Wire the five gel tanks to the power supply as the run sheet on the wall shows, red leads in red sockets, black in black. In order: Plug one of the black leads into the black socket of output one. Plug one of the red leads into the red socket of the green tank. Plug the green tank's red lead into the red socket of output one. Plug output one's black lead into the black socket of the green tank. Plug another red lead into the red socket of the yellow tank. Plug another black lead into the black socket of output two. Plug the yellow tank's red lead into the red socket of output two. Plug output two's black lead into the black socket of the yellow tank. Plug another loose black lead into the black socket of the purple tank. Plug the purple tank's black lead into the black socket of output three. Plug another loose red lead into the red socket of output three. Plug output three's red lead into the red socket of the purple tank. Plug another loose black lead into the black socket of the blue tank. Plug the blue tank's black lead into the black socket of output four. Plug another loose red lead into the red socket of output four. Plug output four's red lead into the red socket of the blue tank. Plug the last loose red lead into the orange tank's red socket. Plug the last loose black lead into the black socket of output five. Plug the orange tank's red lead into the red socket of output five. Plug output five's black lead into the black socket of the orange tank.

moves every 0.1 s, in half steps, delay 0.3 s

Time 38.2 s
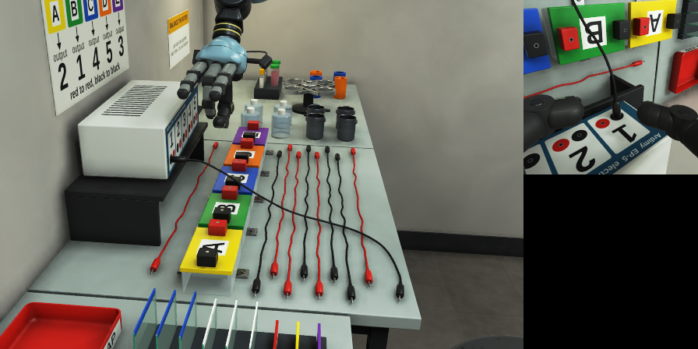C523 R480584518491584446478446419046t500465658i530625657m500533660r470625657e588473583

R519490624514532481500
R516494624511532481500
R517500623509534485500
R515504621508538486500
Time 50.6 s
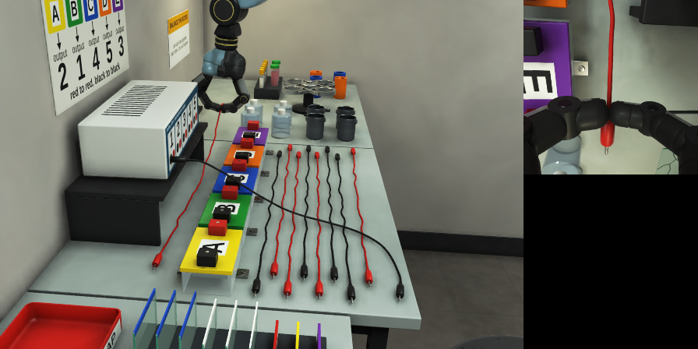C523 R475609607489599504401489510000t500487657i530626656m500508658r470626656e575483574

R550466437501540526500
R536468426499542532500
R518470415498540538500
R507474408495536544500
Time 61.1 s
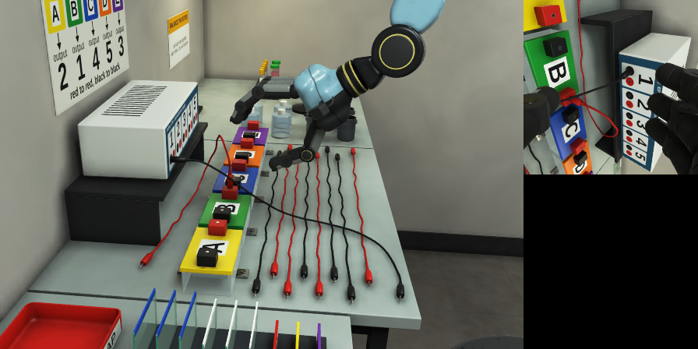C523 R502582481423561516439421508081t500440677i530548679m500545678r470547678e601435480

R487492471531430468500t500511500i500488500m500488500r500488500
R488492474529426471500t500511500i500488500m500494500r500489500
R488494474530422474500t500512500i500494500m500495500r500494500
R481498477529422475500t500512499i500495499r500496499
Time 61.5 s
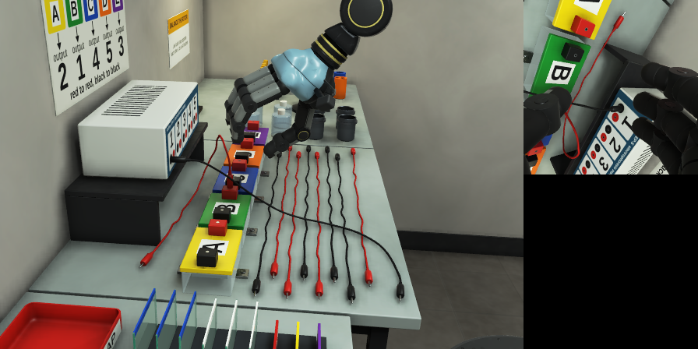C523 R499580474438579501428444459056t500451676i530534679m500530678r470533678e607430480

R477502472529420480500t500513499
R470504472528420482500t500509500i500499500e451526538
R463508476528422484500t500507498i500495499m500495498r500495499
R454512472526424488500t500501500i500499500m500499500r500500501
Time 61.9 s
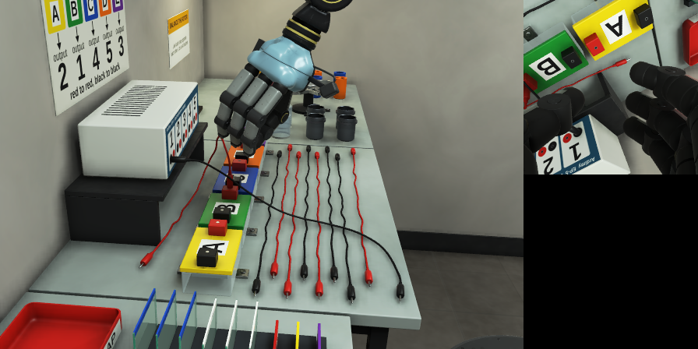C523 R496579468458590490458471414037t500464676i530525678m500524678r470524678e603431489

R443518475525426489500t500503500
R434524478525428489500t500506499i500498500m500498500r500498500
R427528477525430489500t500516495i500492498m500492497r500492497
R425536478521434489500t500501500i500501500m500501500r500501500
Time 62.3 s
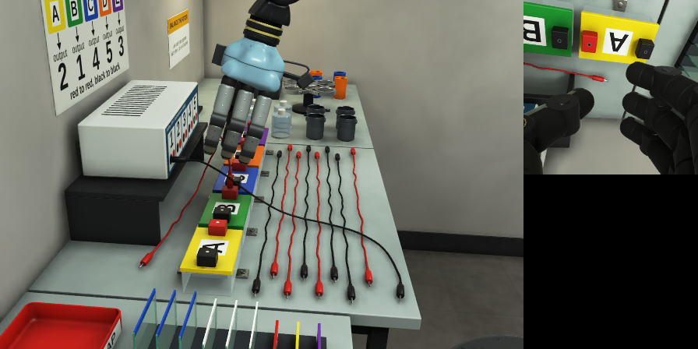C523 R488581462475596490512493401027t500472675i530522678m500522678r470522678e592438494

R423542484518436490500e424594487
R429548490513442489500e430596484
R437552485509448489500e435600491
R441560493504454489500e438608498
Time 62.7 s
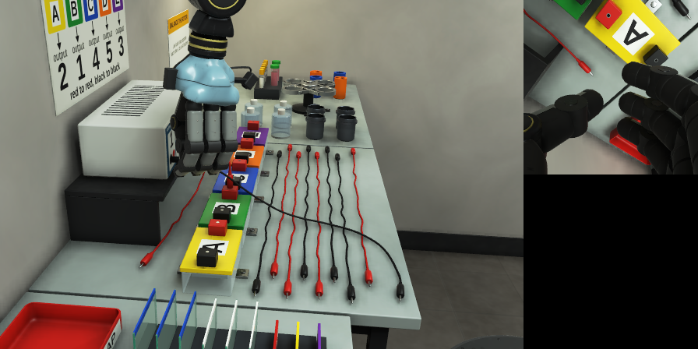C523 R470589458489599498565506424020t500478674i530521677m500521677r470521678e571460494

R448570501501460491500
R454576503500464493500
R462576505500470493500
R472576508499480495500
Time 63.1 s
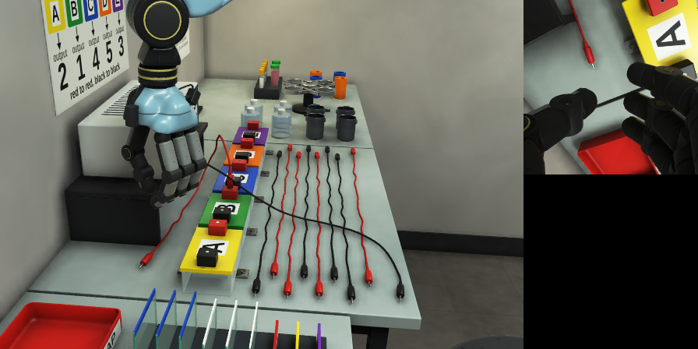C523 R458600456498600500586502449025t500475675i530523678m500523678r470523678e560477493

R483564509498490499500
R490546508499494502500
R497524505
hold
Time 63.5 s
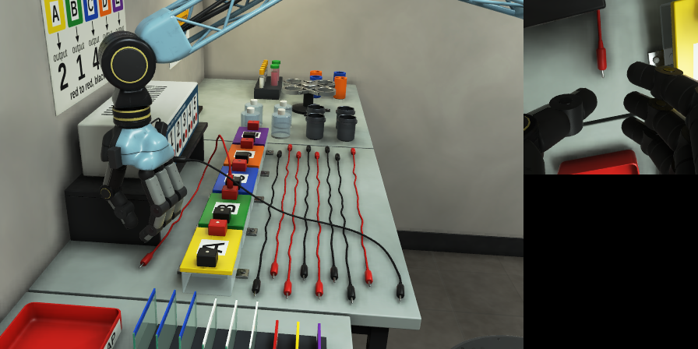C523 R451618458503600499594496467025t500474675i530523678m500523678r470523678e550504493

hold
R500498500500500500500
hold
R501504503
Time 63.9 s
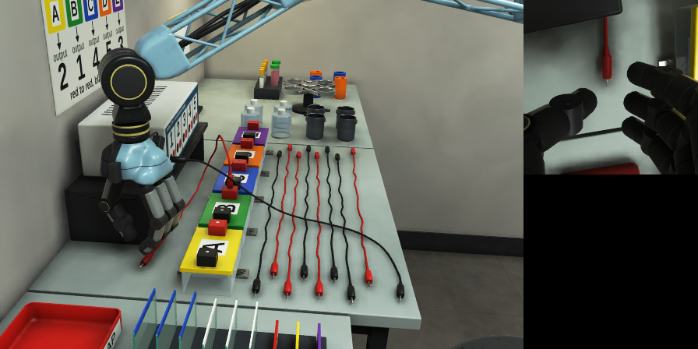C523 R450622458503600499595497468025t500474675i530523678m500523678r470523678e549506493

R502516513
R499532521
R498546522498500499500
R501550517
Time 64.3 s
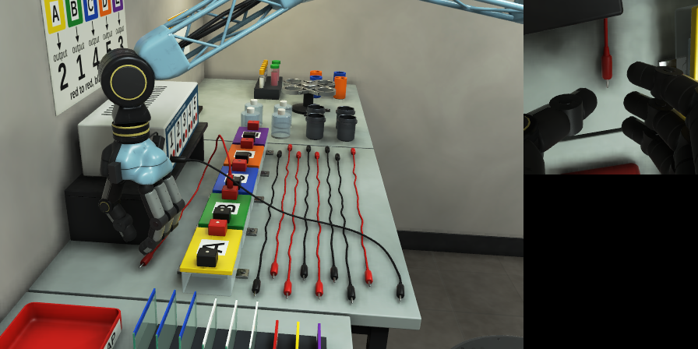C523 R450622459503600499595497469025t500474675i530523678m500523678r470523678e549506493

R501542510
R501530505
R501514503
hold
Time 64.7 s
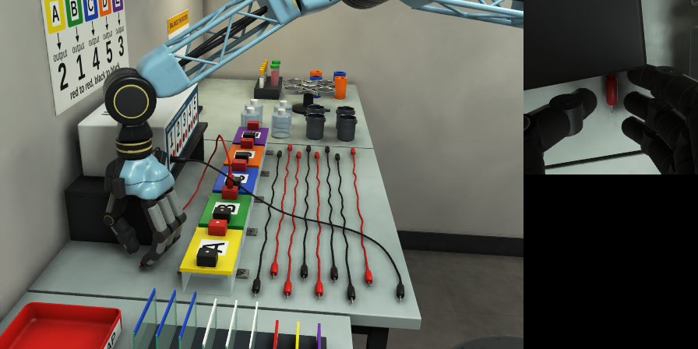C523 R450632463504600498595496469025t500474675i530523678m500523678r470523678e548512496

hold
Rt500499501m500499500r500499500
Rt500503501i500497500m500496500r500495500
Rt500506501i500493501m500495500
Rt500504500i500496500m500495500r500494500
Rt500505500i500495500m500495500r500494500
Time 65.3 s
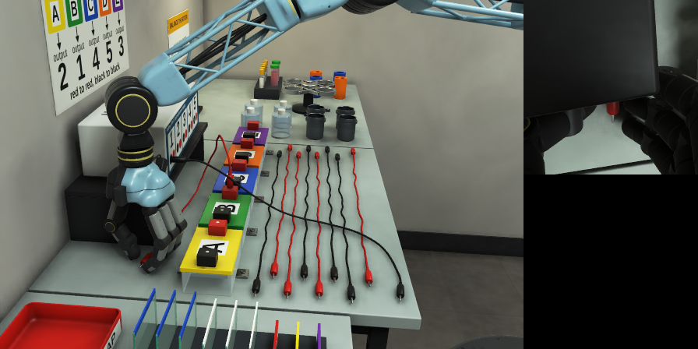C523 R450634463503600498595496469025t500475675i530523678m500523678r470523678e547514496

Rt500505500i500495500m500495500
Rt500503499i500498499m500499499r500499499
Rt500506498i500496499m500498499r500498499
Rt500509497i500495499m500496499r500496499
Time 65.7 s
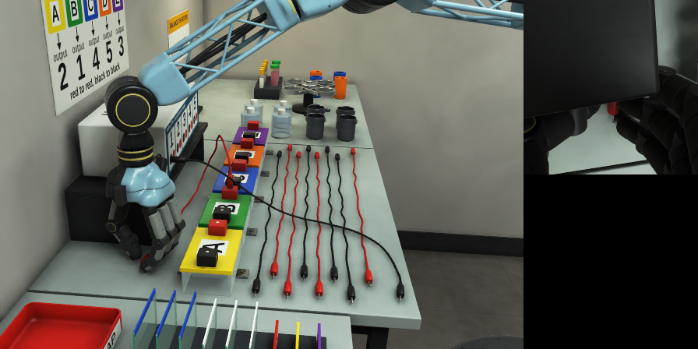C523 R450634463503600498595497469014t500479676i530518678m500517678r470516678e547514496

Rm500496499r500496499
Rt500504499i500498499m500497499r500498499
Rt500501500m500495499r500499500
Ri500501500
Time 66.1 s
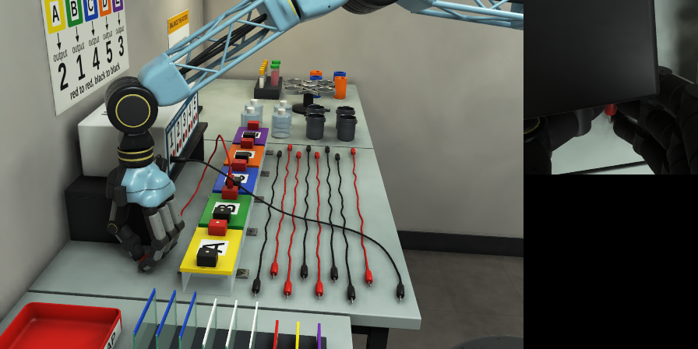C523 R450635463503600498595496469008t500484675i530513677m500515678r470514677e547514496

hold
Ri500500501
R497500493500504500500
R495498485500508500500m500495498
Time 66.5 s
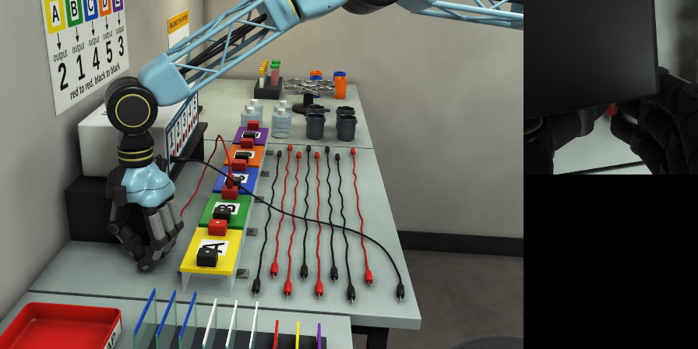C523 R450635463503600498595496469006t500486675i530511676m500515678r470511677e547514496

R489498475499516502500m500496498
R484498469498524503500t500501500m500496499
R479500469498530503500m500497499r500501500
R474498473499532502500t500500501i500501500
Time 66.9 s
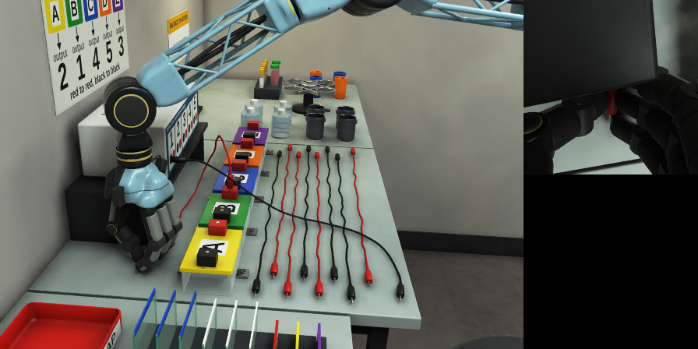C523 R450634462503600498594496466006t500485675i530512677m500515678r470511677e547515495

R475498480499534502500
R476500486496534502500r500501501
R476500490496534502500m500499500
R474500493496532502500
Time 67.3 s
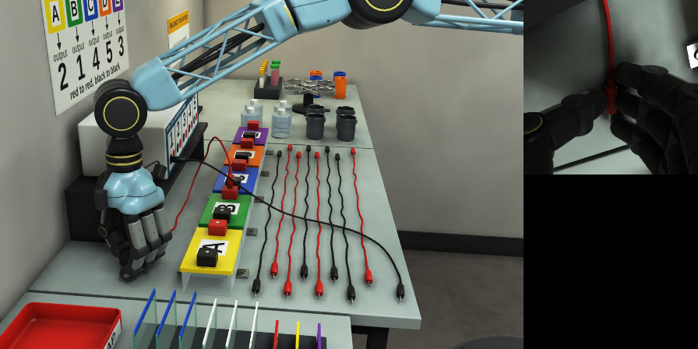C523 R445634455501600497585497447007t500484676i530511677m500514678r470512677e547522490

R477502495498528503500t500501499m500499500r500499500
R480500498498526503500
R485502498497520501500
R488502500497514501500
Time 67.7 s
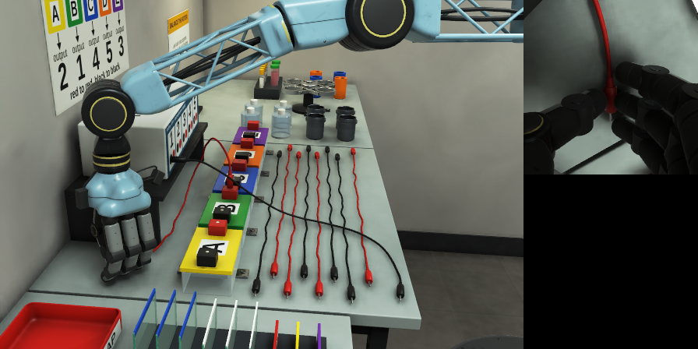C523 R440634453499600495569497427006t500484676i530512677m500514678r470513678e547531487

R495502501
hold
hold
hold
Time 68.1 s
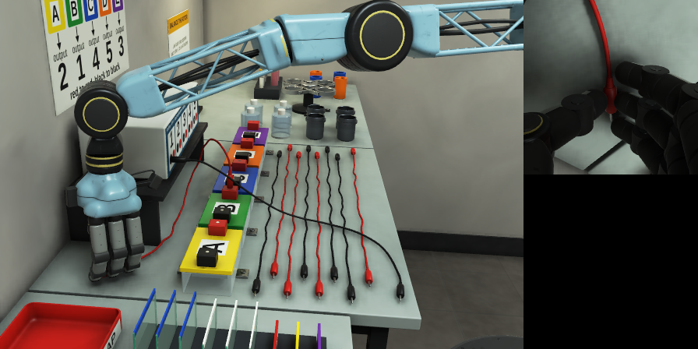C523 R436634452497600493556496417006t500485675i530512677m500514678r470512678e547538486

R500500500
R500498500m500499500
R500498500m500501500
Rt500499500i500501500r500501500
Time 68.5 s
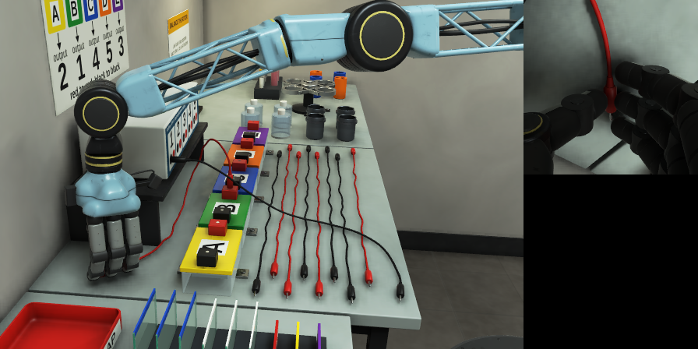C523 R436634452497600493556496417006t500485675i530512677m500514678r470512678e547538486

R500498500m500501500
R500492500t500498500i500502500m500502500r500502500
R502480501t500497500i500503500m500503500r500504500
R502466504t500493500i500507500m500506500r500508500
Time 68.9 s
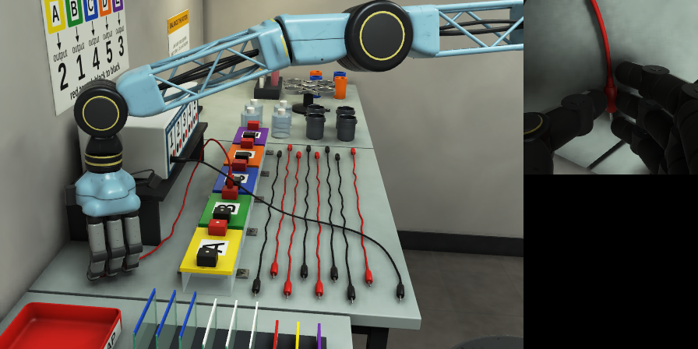C523 R436634452497600493556496417007t500485675i530512677m500514678r470512678e547538486

R504450505t500491500i500509500m500508500r500510500
R505442503t500493500m500506500
R503448502i500505501
R503466502
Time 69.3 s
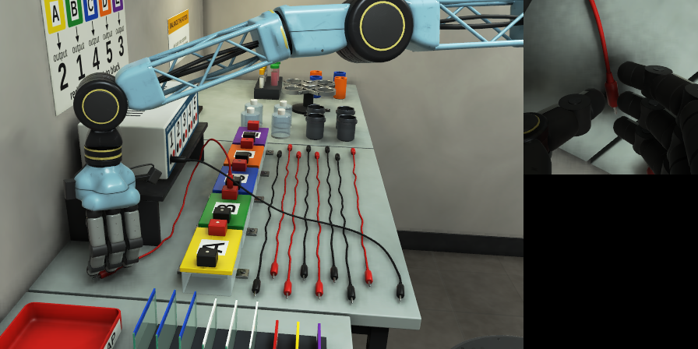C523 R436630452496600493556496417013t500481676i530516677m500517678r470516678e547533486

R503484502
hold
hold
hold
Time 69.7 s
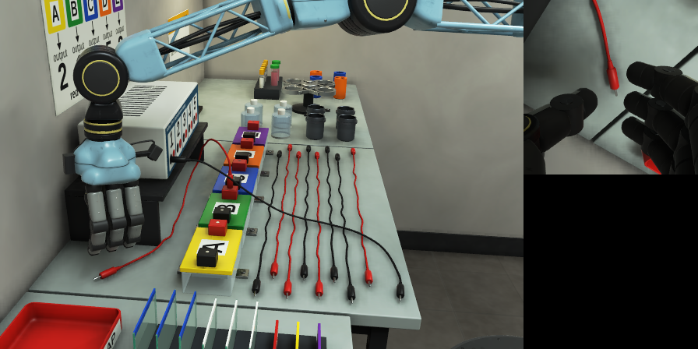C523 R437620453496600493556496417025t500475676i530523678m500523678r470523678e547522488

R500500500m500501500
Rt500490504i500514503m500510503r500514503
Rt500468508i500547504m500531506r500547505
Rt500447504i500576493m500552503r500576494
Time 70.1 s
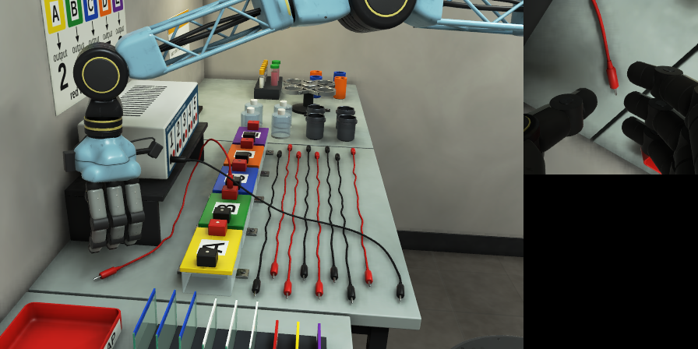C523 R437619453497600493556496417025t500475676i530524678m500523678r470524678e547521488

Rt500443497i500581478m500552497r500581478
Ri500557475m500539494r500557474
Ri500525485m500520495
Rt500490496i500512491
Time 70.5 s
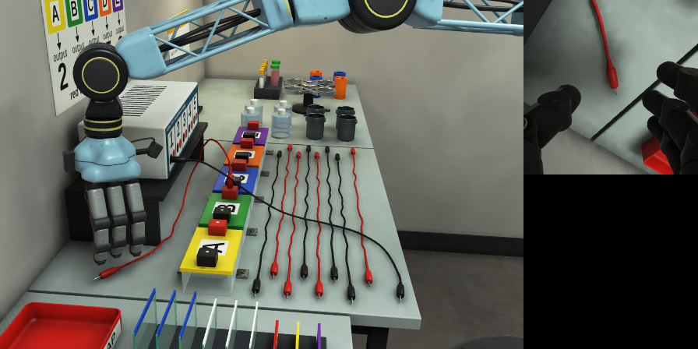C523 R437619453497600493556496417099t500439683i530581680m500562684r470581681e547522488

Rr500505496
Rt500499499m500499500
Rt500503499m500495499
Rt500507500m500492500
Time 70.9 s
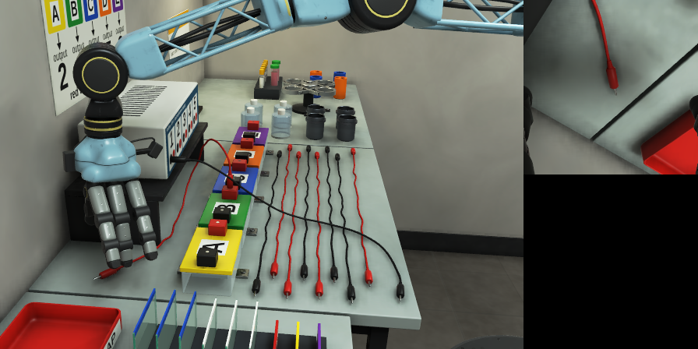C523 R437619453497600493556496417152t500410677i530621660m500590679r470622659e547522488

Rt500509499m500491499
Rt500510500m500490500
Rt500509499m500490499
Rt500508500m500490500
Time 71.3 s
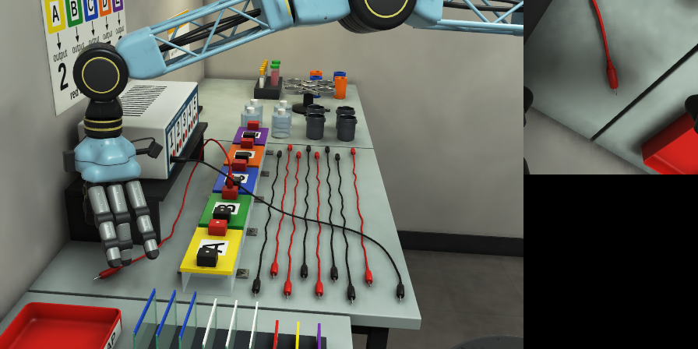C523 R437619453497600493556496417146t500414676i530625657m500583679r470625656e547522488

Rt500506500m500489500
Rt500506500m500489500
Rt500507500m500489500
Rt500508499m500489500
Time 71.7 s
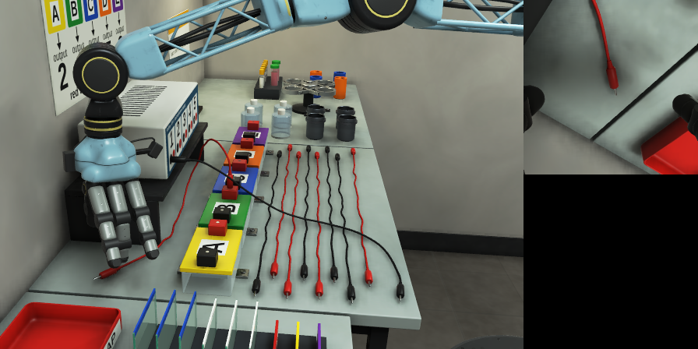C523 R437619453497600493556496417123t500425676i530625657m500570678r470625657e547522488

Rt500508499m500489500
Rt500508500m500488500
Rt500508500m500488495
Rt500509500m500488490
